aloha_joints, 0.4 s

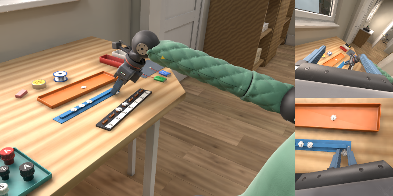R joints 65 28 -62 93 -115 76 7, 897 -8 18, 32 38 -87, 76 -65 0, 19. L joints 63 59 -31 133 52 -65 -131, 704 236 403, 89 -41 -22, -39 -91 13, 110. Torso joints 522. Camera 17 237 481, 81 -34 -48, -36 -93 5
[1.096, 1.024, -0.547, 2.329, 0.912, -1.133, -2.282, 1.00, 1.140, 0.497, -1.078, 1.627, -2.015, 1.327, 0.119, 0.18, 0.522]

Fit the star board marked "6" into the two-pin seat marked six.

[1.096, 1.024, -0.547, 2.329, 0.912, -1.133, -2.282, 1.00, 1.147, 0.500, -1.075, 1.637, -2.012, 1.337, 0.130, 0.15, 0.522]
